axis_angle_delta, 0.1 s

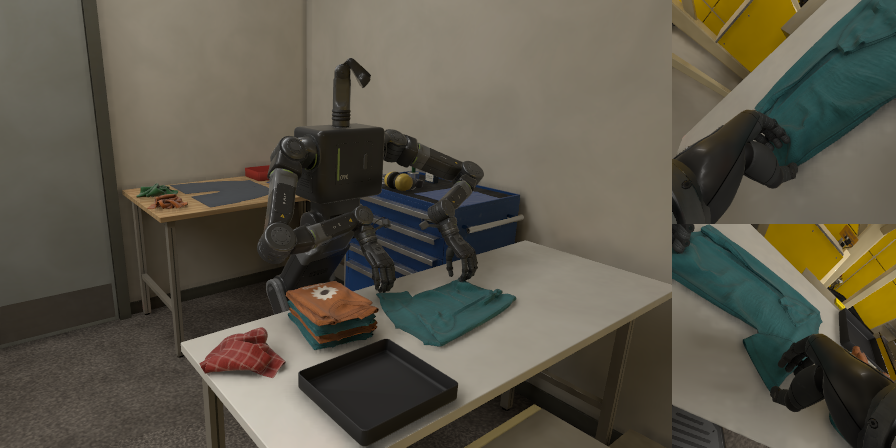R 313 -66 840, -1 0 -100, 100 0 -1, 32, tips 15 23 124, 21 70 125, 4 70 125, -13 71 122, -28 72 109. L 390 202 836, 0 0 -100, -100 1 0, 32, tips 15 -23 124, 21 -70 126, 4 -70 125, -13 -71 122, -28 -73 110. Base. Camera 1399 -1066 1482, -77 57 -29, 60 80 2

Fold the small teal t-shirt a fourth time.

right position: 0.0 0.1 -1.3; rotation: 0.49 -0.85 0.20 0.4; gripper: 3.2; thumb: -0.1 0.1 0.0; index: 0.0 -0.1 0.0; middle: 0.0 0.0 0.0; ring: 0.0 0.0 0.0; little: 0.0 0.0 0.0
left position: -0.1 0.1 -1.1; gripper: 3.2; thumb: -0.1 0.0 0.0; index: 0.0 0.0 0.0; middle: 0.0 0.0 0.0; ring: 0.0 0.1 0.0; little: 0.0 0.0 0.0
base: 0.0 0.0 0.0
